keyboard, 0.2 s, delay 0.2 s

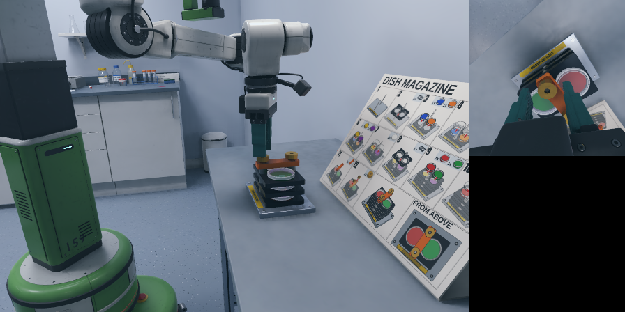R 53 206 672, 0 100 0, 30 0 96, 44. Base. Camera 333, -1 31 95, 100 4 0

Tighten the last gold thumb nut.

> r29 z36
